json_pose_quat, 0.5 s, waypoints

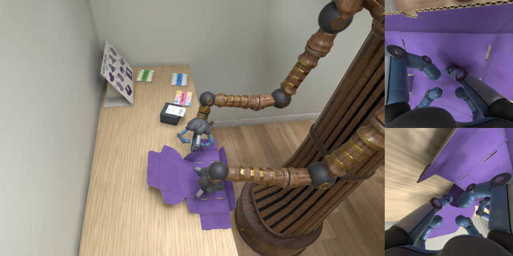R 668 -128 72, 29 42 -86, 9 88 47, 15, tips 0 0 179, 35 0 132, 0 35 132, -34 0 132. L 616 63 20, -2 -35 -94, -65 72 -25, 14, tips 0 -1 178, 35 0 132, 0 -34 132, -34 0 132. Base. Camera 846 663 1107, -14 -67 -73, -99 16 5
{"right": {"position": [0.668, -0.128, 0.072], "rotation": [0.133, 0.080, 0.960, 0.232], "gripper": 0.015, "thumb": [0.000, 0.000, 0.179], "index": [0.035, 0.000, 0.132], "middle": [0.000, 0.035, 0.132], "ring": [-0.034, 0.000, 0.132]}, "left": {"position": [0.616, 0.063, 0.020], "rotation": [0.069, 0.338, -0.924, 0.163], "gripper": 0.014, "thumb": [0.000, -0.001, 0.178], "index": [0.035, 0.000, 0.132], "middle": [0.000, -0.034, 0.132], "ring": [-0.034, 0.000, 0.132]}, "base": [0.000, 0.000, 0.000]}

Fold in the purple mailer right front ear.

{"right": {"position": [0.603, -0.143, 0.075], "rotation": [0.153, 0.060, 0.958, 0.235], "thumb": [0.000, 0.000, 0.178], "middle": [0.000, 0.034, 0.133]}, "left": {"position": [0.613, 0.064, 0.011], "rotation": [0.073, 0.340, -0.924, 0.157], "gripper": 0.033, "thumb": [0.000, 0.018, 0.187], "ring": [-0.035, 0.000, 0.132]}}
